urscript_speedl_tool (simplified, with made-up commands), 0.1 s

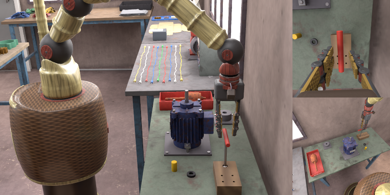R 245 610 1129, -1 100 1, 100 1 -8, 36. Base. Camera 796, -2 39 92, 100 5 0

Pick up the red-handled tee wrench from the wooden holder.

speedl(in_tool([0.003, 0.000, 0.056, 0.00, 0.00, 0.00]), a=5)
rq_move(186)
set_base([0.000, 0.000, 0.00])
